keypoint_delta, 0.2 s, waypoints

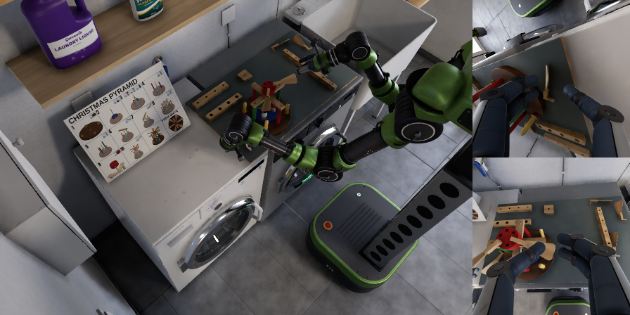R 260 1066 1042, -50 70 50, 71 -1 71, 17, tips 0 -17 145, 12 16 146, -12 16 146. L 42 1276 817, 35 85 38, -87 45 -21, 35, tips 0 27 146, 12 -25 147, -12 -25 147. Base. Camera 2198, 1 86 51, 100 -1 0

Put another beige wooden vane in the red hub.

R500490484499500501508501505t500500500i500500500m500500500 L501502502496502498504499500t500500500i500500500m500500500 B500500500
